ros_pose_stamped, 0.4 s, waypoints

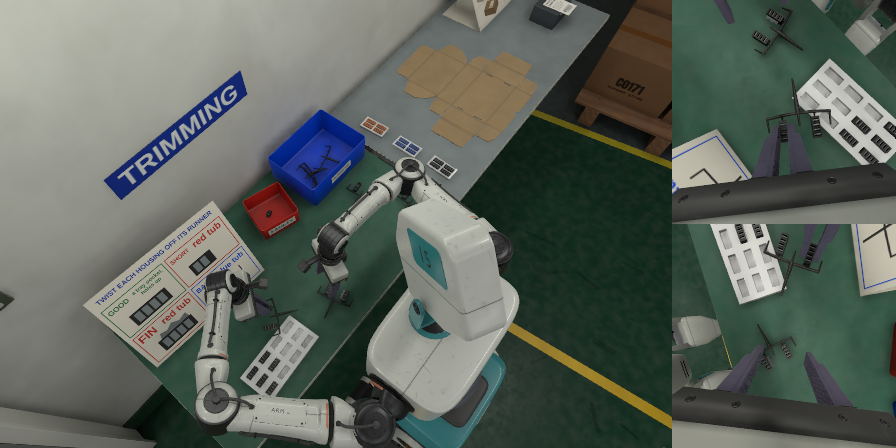R 385 3 897, 6 12 -99, 91 -40 0, 72. L 485 171 863, -13 -19 -97, -82 57 0, 13. Base. Camera 23 319 2141, 33 -34 -88, -77 -63 -4
right_pose: {position: {x: 0.3849, y: 0.0027, z: 0.8968}, orientation: {x: -0.836, y: -0.545, z: -0.058, w: 0.037}}
right_gripper: {position: 0.0717}
left_pose: {position: {x: 0.4848, y: 0.1709, z: 0.8627}, orientation: {x: 0.462, y: -0.879, z: 0.055, w: 0.105}}
left_gripper: {position: 0.0129}
base: {forward: 0.0000, left: 0.0000, turn_left: 0.000}

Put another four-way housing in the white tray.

right_pose: {position: {x: 0.3978, y: 0.0289, z: 0.8903}, orientation: {x: -0.826, y: -0.538, z: -0.141, w: 0.093}}
left_pose: {position: {x: 0.4591, y: 0.1031, z: 0.8630}, orientation: {x: 0.537, y: -0.834, z: 0.065, w: 0.104}}
left_gripper: {position: 0.0000}
